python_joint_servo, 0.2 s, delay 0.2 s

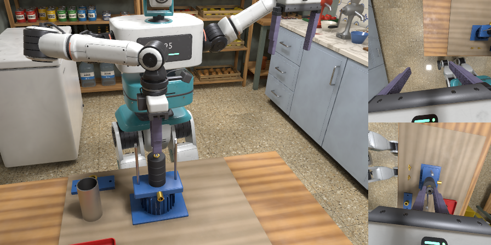R joints 112 31 -103 92 -72 89 -24, 482 -140 244, 0 0 -100, 99 -14 0, 24. L joints 155 54 -123 90 -54 113 -147, 380 347 448, 0 0 -100, 0 -100 0, 128. Torso joints 341. Base. Camera 1165 -334 732, -80 32 -50, 36 93 2
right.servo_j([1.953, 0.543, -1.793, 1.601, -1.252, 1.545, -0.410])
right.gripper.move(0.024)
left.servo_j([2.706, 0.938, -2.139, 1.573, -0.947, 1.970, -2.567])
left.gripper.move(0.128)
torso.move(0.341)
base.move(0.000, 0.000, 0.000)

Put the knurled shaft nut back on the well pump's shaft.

right.servo_j([1.936, 0.546, -1.801, 1.613, -1.267, 1.527, -0.404])
right.gripper.move(0.000)
